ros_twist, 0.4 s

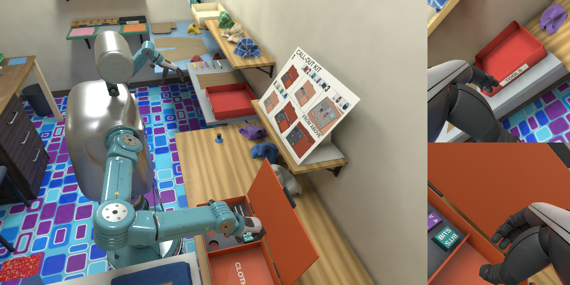R 393 -549 164, 0 1 -100, 100 -6 0, 37, tips 15 21 124, 22 73 125, 4 73 125. L 371 429 256, 0 0 -100, -100 0 0, 96, tips 15 12 123, 21 -106 124, 4 -106 125. Base. Camera 129 -948 1012, 25 70 -66, 94 -34 0

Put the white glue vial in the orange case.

right_twist: {linear: {x: 0.018, y: -0.197, z: 0.051}, angular: {x: 0.00, y: 0.00, z: -0.29}}
right_gripper: {position: 0.037}
right_thumb: {thumb_x: 0.000, thumb_y: 0.000, thumb_z: 0.000}
right_index: {index_x: 0.000, index_y: 0.000, index_z: 0.000}
right_middle: {middle_x: 0.000, middle_y: 0.000, middle_z: 0.000}
left_twist: {linear: {x: 0.000, y: 0.000, z: 0.000}, angular: {x: 0.00, y: 0.00, z: 0.00}}
left_gripper: {position: 0.096}
left_thumb: {thumb_x: 0.000, thumb_y: 0.000, thumb_z: 0.000}
left_index: {index_x: 0.000, index_y: 0.000, index_z: 0.000}
left_middle: {middle_x: 0.000, middle_y: 0.000, middle_z: 0.000}
cmd_vel: {linear: {x: 0.000, y: 0.000}, angular: {z: 0.000}}
